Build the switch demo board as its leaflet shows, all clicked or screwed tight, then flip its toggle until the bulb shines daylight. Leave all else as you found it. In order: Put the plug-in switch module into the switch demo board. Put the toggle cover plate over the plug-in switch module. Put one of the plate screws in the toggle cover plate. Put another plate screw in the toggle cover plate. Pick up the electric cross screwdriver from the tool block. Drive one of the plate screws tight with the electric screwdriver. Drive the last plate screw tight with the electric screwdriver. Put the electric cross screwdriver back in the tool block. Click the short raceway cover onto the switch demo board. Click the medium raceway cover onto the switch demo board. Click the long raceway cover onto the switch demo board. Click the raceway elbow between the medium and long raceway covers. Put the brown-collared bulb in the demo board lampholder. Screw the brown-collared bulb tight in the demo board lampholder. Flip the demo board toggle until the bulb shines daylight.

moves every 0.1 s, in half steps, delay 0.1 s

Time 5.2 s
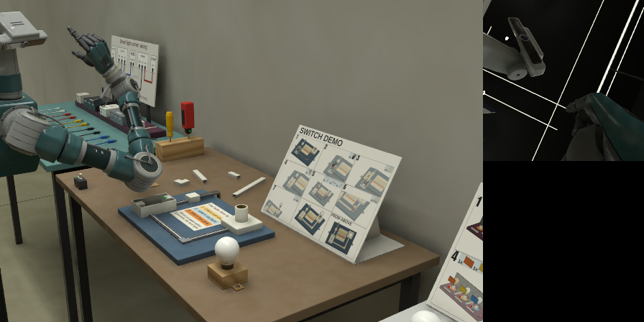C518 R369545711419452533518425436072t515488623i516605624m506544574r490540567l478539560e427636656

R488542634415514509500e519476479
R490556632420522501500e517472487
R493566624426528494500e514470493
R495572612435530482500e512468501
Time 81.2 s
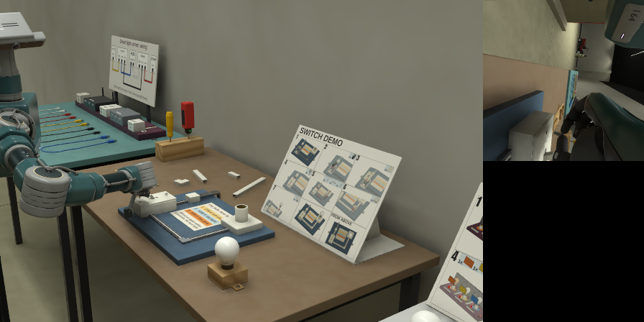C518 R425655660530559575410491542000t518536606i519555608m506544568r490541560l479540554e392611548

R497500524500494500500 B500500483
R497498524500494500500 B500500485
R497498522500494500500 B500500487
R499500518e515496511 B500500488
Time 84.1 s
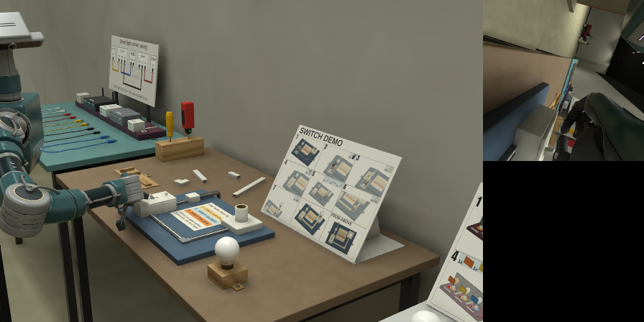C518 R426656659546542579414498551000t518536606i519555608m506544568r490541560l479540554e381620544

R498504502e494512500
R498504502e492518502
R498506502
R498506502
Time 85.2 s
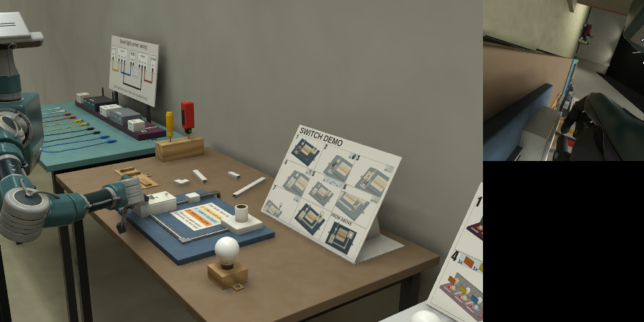C518 R426658659546541579414498551000t518536606i519555608m506544568r490541560l479540554e380623545

R498504502
hold
R498502502
hold
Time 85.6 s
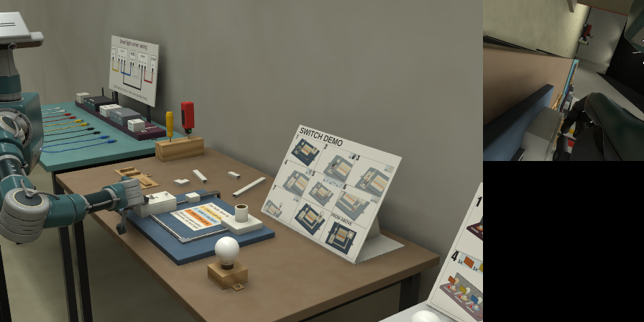C518 R426659659546542579414498551000t518536606i519555608m506544568r490541560l479540554e380623545

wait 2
Rt500501500i500499499
Rt499500500i500499500
Rt500499500i500501500
Rt500498500i500502500
Rt500497500i500503500
Rt500496500i500504500
Ri499506500m500500502r500500502l500500502
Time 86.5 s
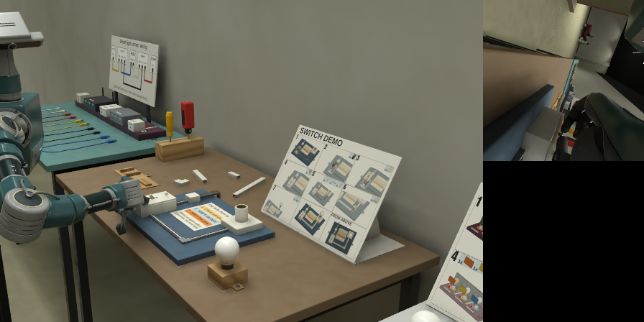C518 R426659659546541579414498551002t518534606i519557608m506544568r490541560l479540554e380623545

Rm500500504r500499503l500499503
Rm500500505l500498503
Rm500500504r500500502l501499503
Rr500500502l500500502
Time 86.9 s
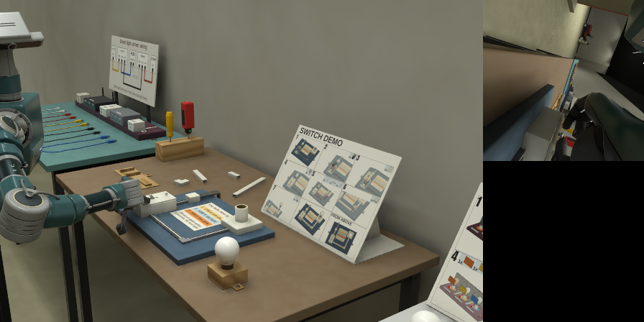C518 R426659659546541579414498551007t518531606i518562608m506543571r490540563l478539557e380623545

Rr500500502
Rm500500501r500500502l500500501
hold
R498496502
R498490502
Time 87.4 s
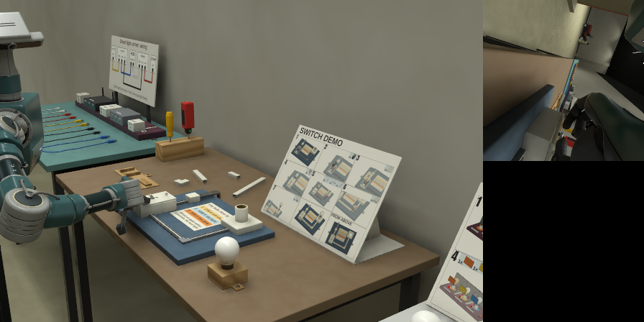C518 R426659659546542579414498551007t518531606i518563608m506543574r490540566l479539559e380623545

R498480502
R498468502
R498464502
R498468502
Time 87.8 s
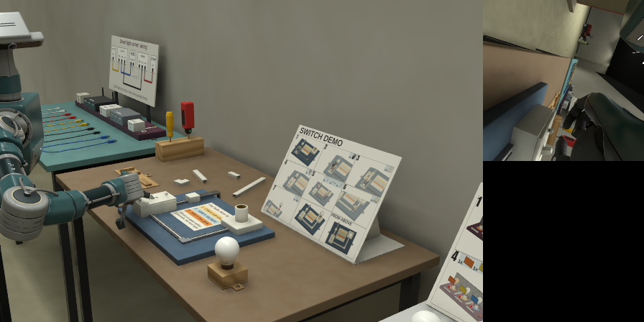C518 R426653659546542579414498551007t518531606i518563608m506543574r490540566l479539559e380621544

R498478502
hold
hold
hold
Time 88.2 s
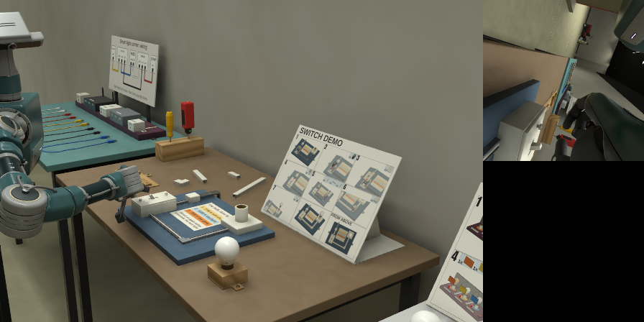C518 R426650659546542579414498551007t518531606i518563608m506543574r490540566l479539559e380620544

Rt500499502i499501502m500500501
Rt500493509i499510511m499501512
Rt500478517i500525517m498513533
Rt500468516i504536514m499543547
Rt498467509i504531505m500557538
Rt498477501i506517499m502545518
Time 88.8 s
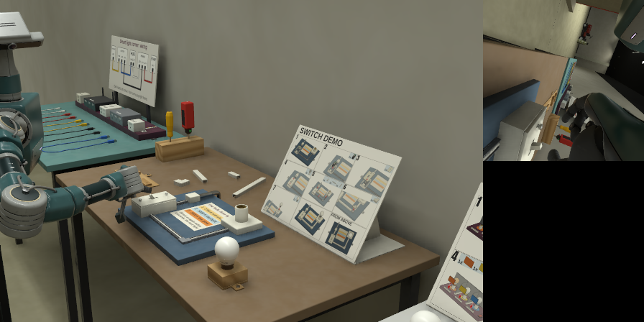C518 R426650659546541579414498551044t518512622i518587625m505555607r490540566l479539559e380620544

Rt497487498i504507498m502526502
Rm501512500
Ri501502500m500507500
Rt500499500
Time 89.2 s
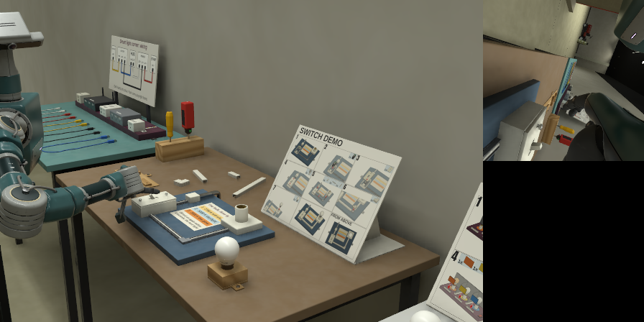C518 R426650659546541579414498551096t515488623i524605624m506603625r490540566l479539559e380620544

hold
hold
hold
R498496502
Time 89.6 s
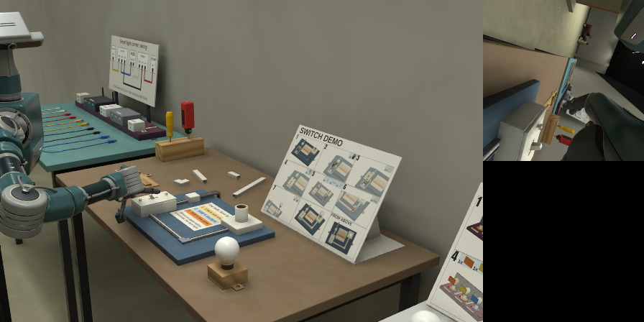C518 R426650659546541579414498551096t515487623i524606624m506606625r490540566l479539559e380620544

R498488502e498488498
R498474502e498474498
R498462502e498464498
R498452502e498460498
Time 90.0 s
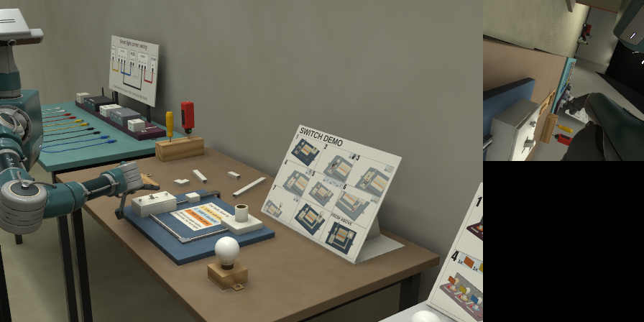C518 R426646659546541579414498551096t515487623i524606624m506606625r490540566l479539559e380617544

R498456502e498460498
R498460502e498462500
R498458502e496460500
R498458502e498458500
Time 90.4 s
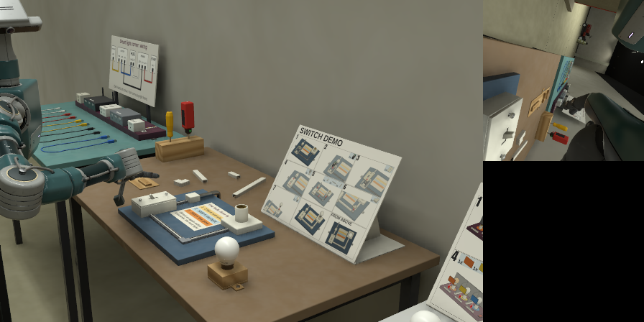C518 R426637659546542579414498551096t515487623i524606624m506606625r490540566l479539559e380609543

R498458502e498458500
R498454502e498456498
R498458502e498458498
R498462502e498462500
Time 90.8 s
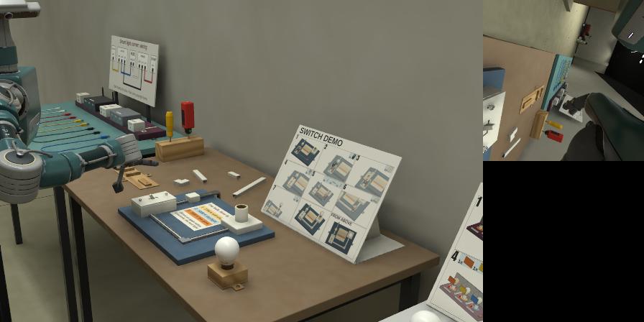C518 R426626659546541579414498551096t515487623i524606624m506606625r490540566l479539559e380597543

R498460504e498460500
R498456504e498456500
R498456502e498454498
R498458502e498458498
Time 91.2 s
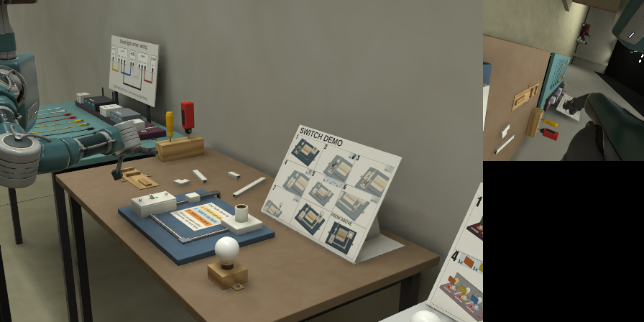C518 R426618659546541579414498551096t515487623i524606624m506606625r490540566l479539559e380590544

R498466502e498462500
R498478502e496470500
Re496486498
hold
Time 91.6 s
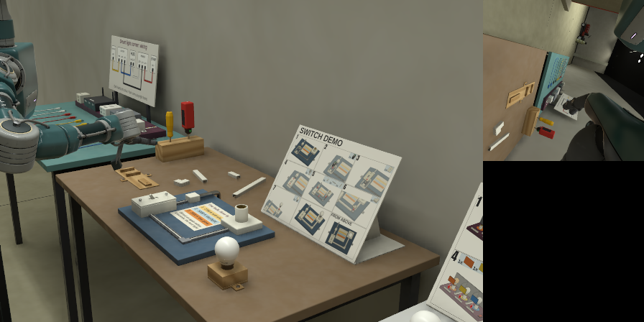C518 R426612659546541579414498551096t515487623i524606624m506606625r490540566l479539559e380582544

hold
hold
hold
hold
B499503506
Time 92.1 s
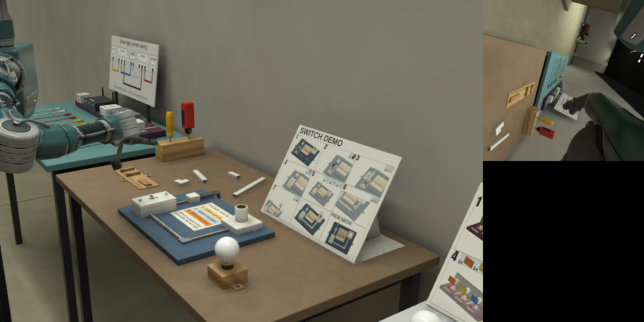C518 R426612659546541579414498551096t515487623i524606624m506606625r490540566l479539559e380582544

B498508515
B497514526
B496520535
B495525544
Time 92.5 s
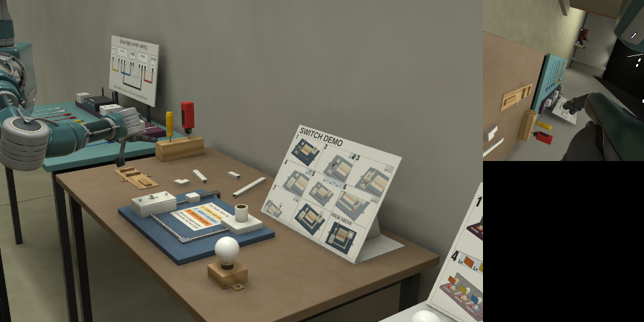C518 R424612668541541581411498546096t515487623i524606624m506606625r490540566l479539559e384582549

B494529552
B492532559
B491535566
B490538571
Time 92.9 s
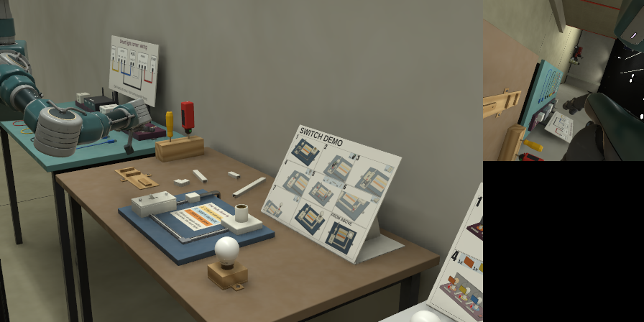C518 R416612698527541587405498531096t515487623i524606624m506606625r490540566l479539559e395582572

B489541575
B489543578
B489543580
B488543581
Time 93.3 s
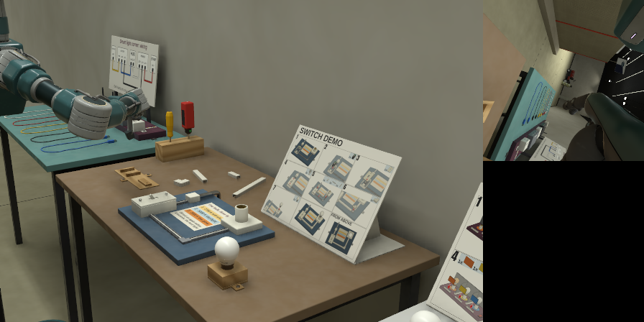C518 R393612740504542591400498505096t515487623i524606624m506606625r490540566l479539559e406582617

B488542580
B489541577
B490540573
B491538569
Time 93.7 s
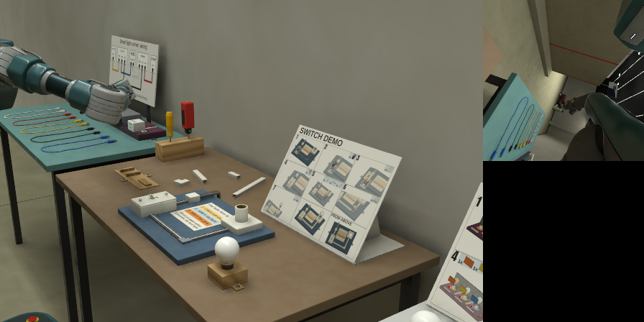C518 R367612768485541590401498484096t515487623i524606624m506606625r490540566l479539559e406582645

B491534563
B492530556
B494526548
B495521540
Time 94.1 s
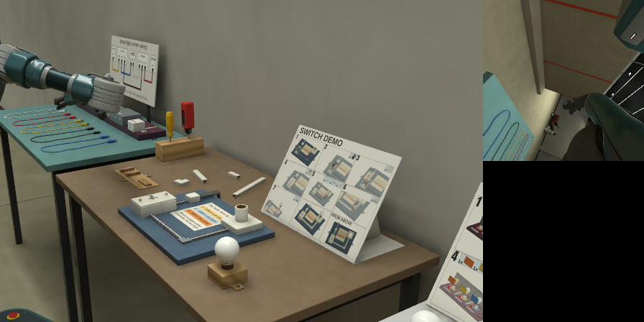C518 R340612788469542585406498466096t515487623i524606624m506606625r490540566l479539559e400582676

R498500500 B496516531
B498512521
B499506511
hold
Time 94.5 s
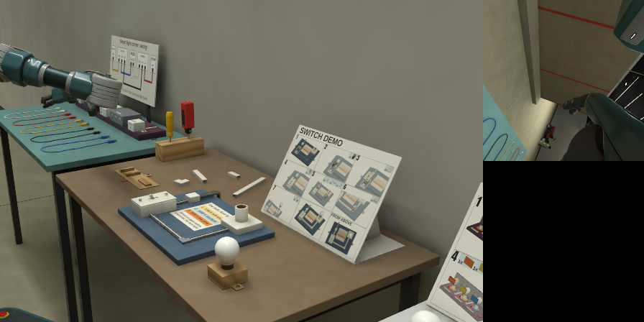C518 R326612795462542582409498458096t515487623i524606624m506606625r490540566l479539559e395582691

hold
hold
hold
hold
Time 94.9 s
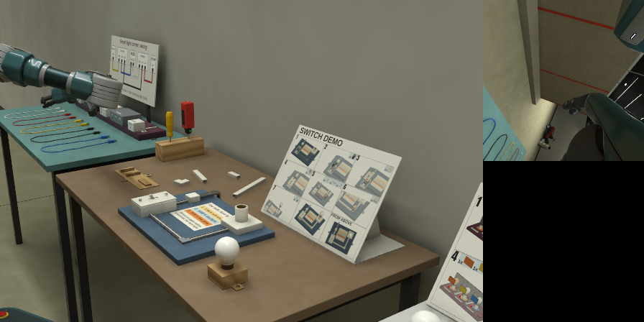C518 R327612795461541582409498458096t515487623i524606624m506606625r490540566l479539559e395582692

R506498502498508498500t500507501i500494501m500494500
R522498505494520498500t500513501i500489501m500489500
R540496508490534497500t500514501i500488501m500488500
R553496513486546497500t500511501i500488500m500488500
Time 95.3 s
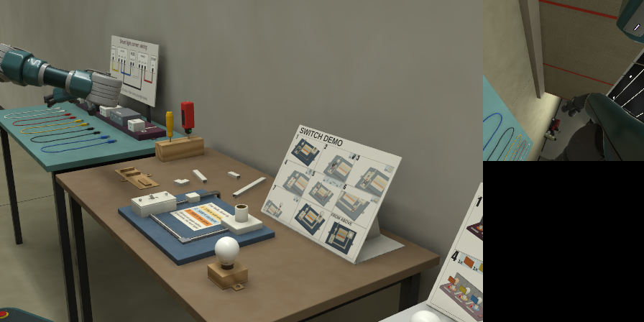C518 R330612796470544585405498468088t515495624i524597625m506599625r490540566l479539559e395581690

R563494518484554497500i500489500m500488500
R569494522484558497500i500496500m500495500
R565494522484554499500t500501498i500496500m500495500e505458488
R557494517486550501500t500500499i500499500m500499500
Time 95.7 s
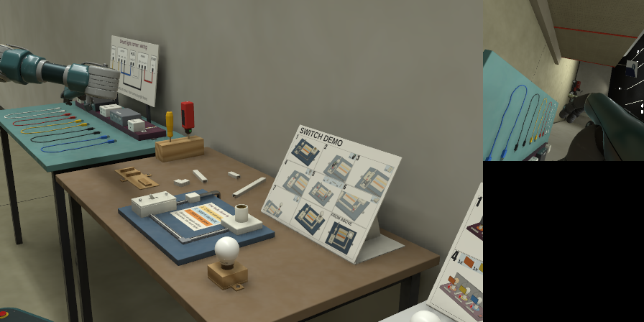C518 R346612801506555584400498508068t515504625i524587625m506587625r490540566l479539559e395573685

R553494517488548501500t500501500i500495500m500496500r500500499l500500499
R555494519488548503500t500502500i500498500m500498500r500500501l501500500
R561494522486552505500t500501500i499500500m500499500
R567494524486556507500t500506500i500499500m500498500r500501500
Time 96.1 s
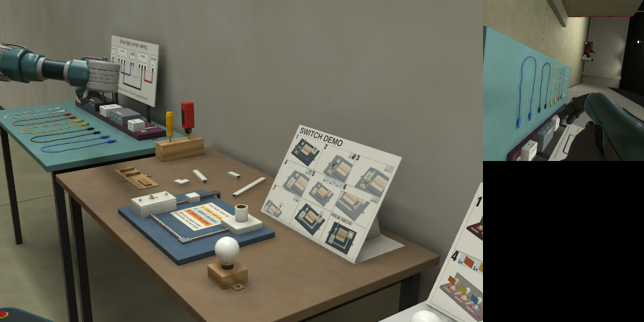C518 R362611805535564568411498546063t515506625i524584625m506584625r490540566l479539559e396569687

R573492524487560509500t500501500i500501500m500501500r499500500
R575492524487562511500t500501500i500499500m500499500
R577494525489562511500t500501500i500501500m500501500
R579494527489562511500
